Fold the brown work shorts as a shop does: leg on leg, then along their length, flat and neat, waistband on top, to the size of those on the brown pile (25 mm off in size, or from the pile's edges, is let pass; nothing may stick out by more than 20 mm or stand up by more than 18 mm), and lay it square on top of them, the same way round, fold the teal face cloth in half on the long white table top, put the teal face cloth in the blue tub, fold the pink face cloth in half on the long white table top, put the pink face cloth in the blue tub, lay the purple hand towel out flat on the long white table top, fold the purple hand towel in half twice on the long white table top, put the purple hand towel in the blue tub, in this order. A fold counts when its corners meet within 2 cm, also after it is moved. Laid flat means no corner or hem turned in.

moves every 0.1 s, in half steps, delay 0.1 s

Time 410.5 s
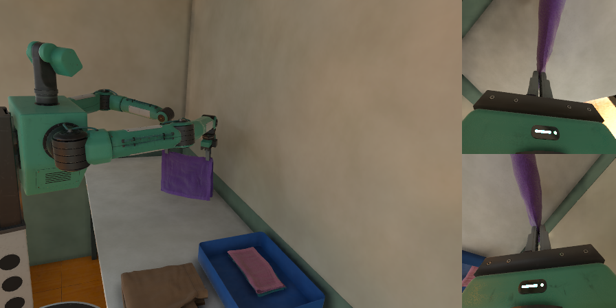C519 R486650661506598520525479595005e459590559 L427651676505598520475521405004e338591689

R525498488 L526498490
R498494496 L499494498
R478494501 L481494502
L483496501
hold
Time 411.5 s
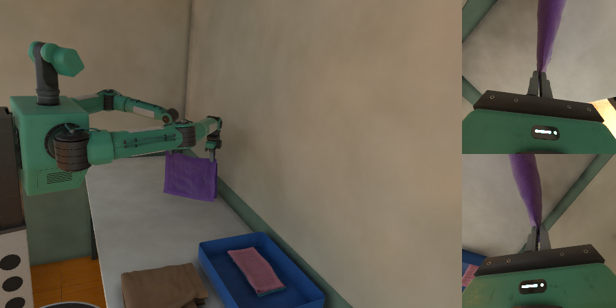C519 R489651660505598520525479595005e459590559 L431651675505598520475521405004e339590688

R496496497
hold
hold
hold
L498498496
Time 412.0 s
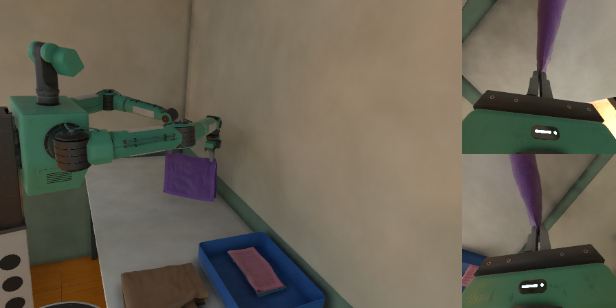C519 R489650660505598520525479595005e459590559 L431651676505598520475521405004e339590688

hold
hold
hold
hold
hold
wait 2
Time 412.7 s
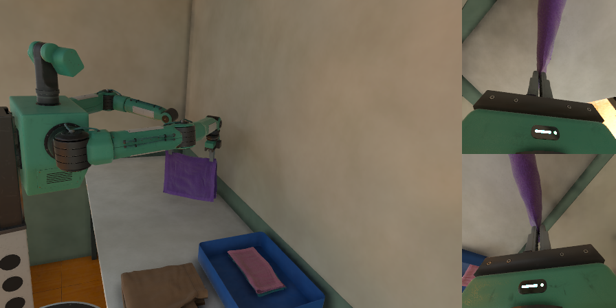C519 R489650660505598520525479595005e459590559 L430651676505598520475521405004e339590688

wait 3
R498498487500504500500 L503496496502504499500
R498498477498510501500 L507496497504508498500
R501496464496514502500 L512498497504514498500
R501496455495518504500 L516498497505518496500
R500496449494522505500 L520496495506522495500
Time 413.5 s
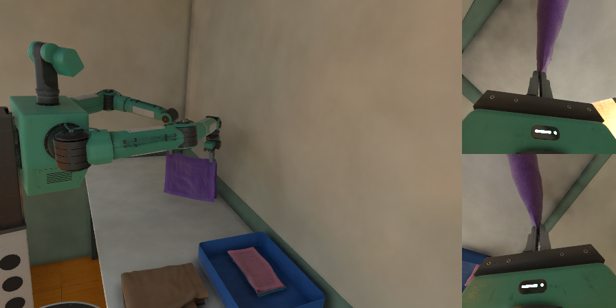C519 R489650655506598518532481593005e463588554 L432651676507597522468523408004e339590688

R497498446494524505500e518486474 L522496494508524494500
R497498446494526505500 L523496493508526494500
R498496448494526505500 L523496493506526495500
R498498450494524505500 L525496493506524495500
R497498451494524505500 L525498493506524495500
